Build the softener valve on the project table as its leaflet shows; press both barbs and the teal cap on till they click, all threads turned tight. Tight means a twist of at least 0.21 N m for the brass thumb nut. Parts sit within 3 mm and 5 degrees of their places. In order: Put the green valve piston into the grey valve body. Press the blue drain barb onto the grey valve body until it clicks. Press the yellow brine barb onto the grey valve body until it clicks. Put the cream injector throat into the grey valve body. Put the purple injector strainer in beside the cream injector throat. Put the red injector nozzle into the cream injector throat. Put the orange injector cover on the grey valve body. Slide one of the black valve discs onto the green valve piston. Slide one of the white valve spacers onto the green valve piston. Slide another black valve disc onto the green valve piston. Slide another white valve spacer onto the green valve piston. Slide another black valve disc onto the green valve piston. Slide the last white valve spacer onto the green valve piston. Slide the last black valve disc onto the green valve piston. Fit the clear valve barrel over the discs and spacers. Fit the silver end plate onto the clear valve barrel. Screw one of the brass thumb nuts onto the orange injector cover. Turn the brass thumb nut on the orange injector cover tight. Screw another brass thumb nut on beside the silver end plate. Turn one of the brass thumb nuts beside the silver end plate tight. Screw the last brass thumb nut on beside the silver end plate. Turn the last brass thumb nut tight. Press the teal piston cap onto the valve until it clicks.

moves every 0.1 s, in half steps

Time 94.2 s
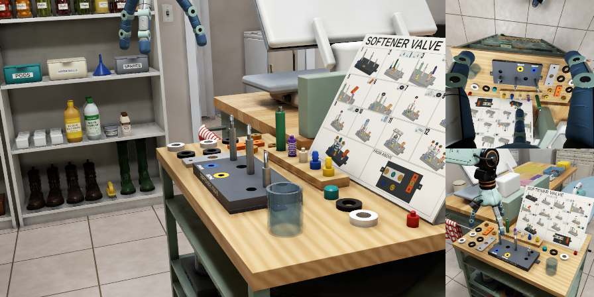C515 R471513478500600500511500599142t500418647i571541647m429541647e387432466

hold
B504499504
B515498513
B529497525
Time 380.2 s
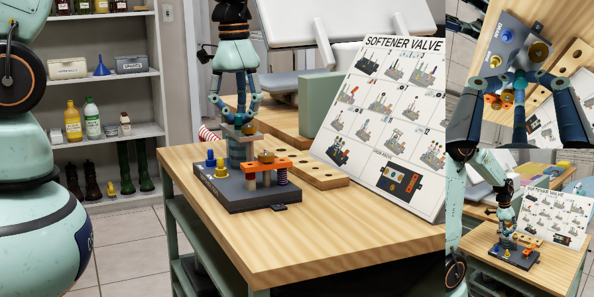C515 R506552501501600500595499530020t500483646i516509646m484509646e445435472

hold
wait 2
Rt500521488i472484481m528485481
R500502500t500531479i462479466m538479466
R500506500i461478465m538479465
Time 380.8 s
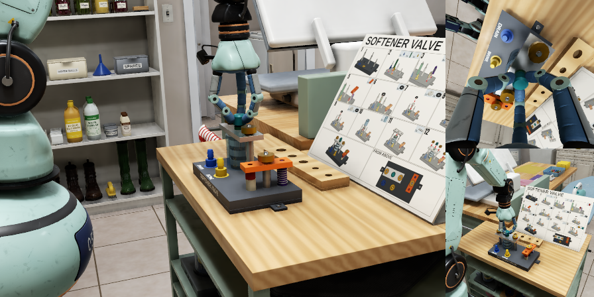C515 R506552501501600500595499530019t500484645i516508646m485509645e445435472

R500508500
R500512500
R500514500
R500518500
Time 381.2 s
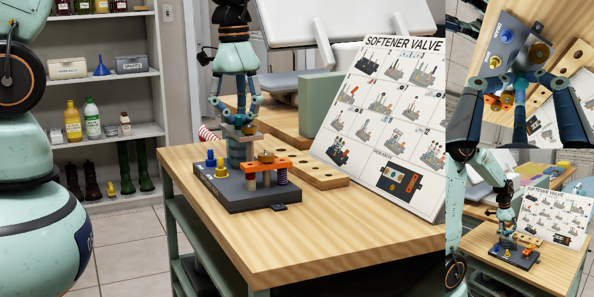C515 R506553501501600500595499530018t500484644i516508645m486509644e445435472

R500520500
R500520500t500530480m536479468
R500524500
hold
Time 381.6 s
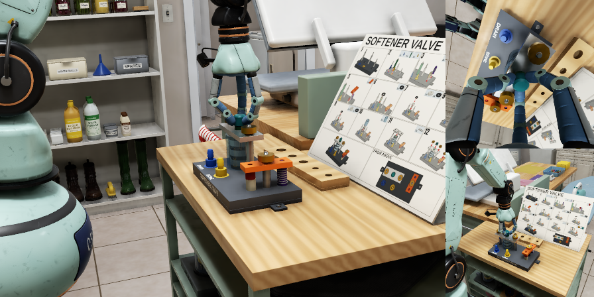C515 R506554501502600500595498530017t500485644i516508645m486509644e446436472

hold
R498514498t500523486i469482477m529483478
R498504498500498502500t500508496i488493494m511493494
R500504500t500499500i500500501m500500501
R500502500t500497500i502501500m498501500
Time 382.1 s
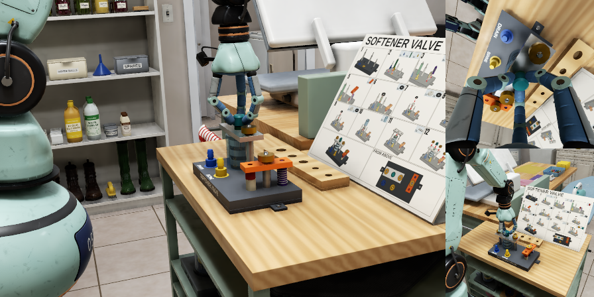C515 R506553501501600501595499531020t500483645i517509645m484509645e445435472

R500490500t500496500i503502500m497502500
R500472498t500489501i508506500m491505501
R494444488t500489501i510507500m489506501
R487428474i507504501m493504502
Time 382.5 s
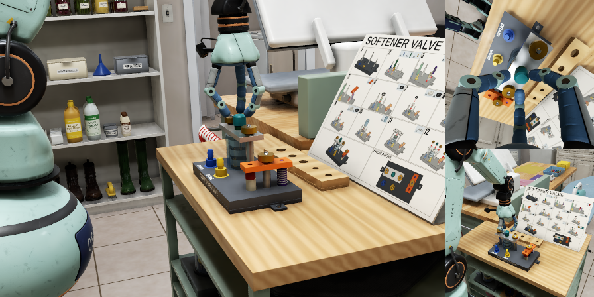C515 R505549501501600500595499531033t500475645i522512646m479512645e441434470

R475426451t500497501i503502501m497502501
R466432433t500499501
R462442427i499500500
R464454433
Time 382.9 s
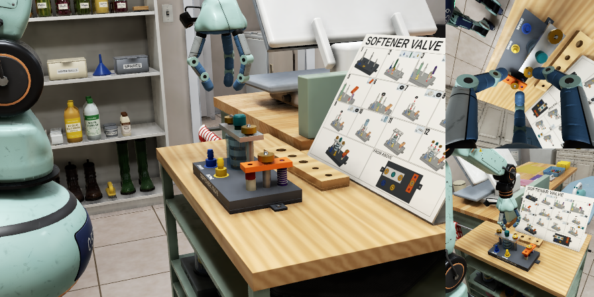C515 R499533489501600501595498531045t500470646i527516647m474515647e425429462

R473466447
R483478468
R492490484
hold
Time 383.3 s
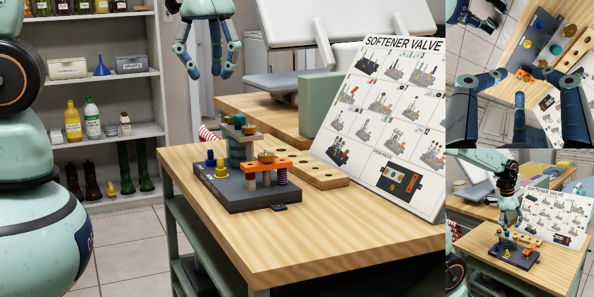C515 R494527479501600501595499531045t500470647i526516646m474515647e417428460

hold
R500500500
hold
hold
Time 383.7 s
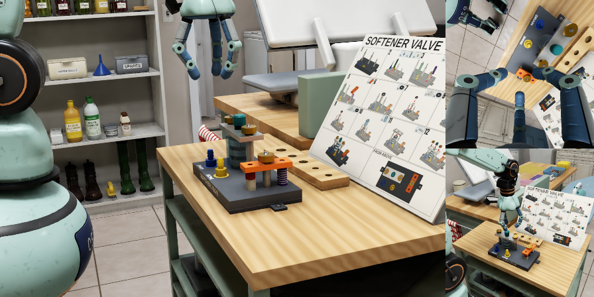C515 R494527479501600500595499531045t500470647i526516646m474515647e417428460

hold
hold
hold
hold
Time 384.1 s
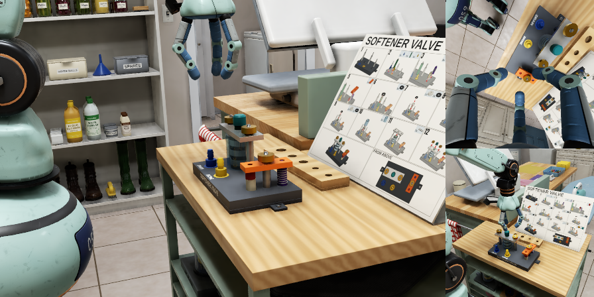C515 R494527479501600500595499531045t500470647i526516646m474515647e417428460

hold
hold
hold
hold
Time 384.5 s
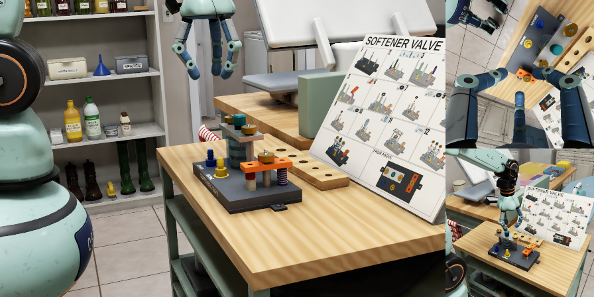C515 R494527479501600500595499531045t500470647i526516646m474515647e417428460

done
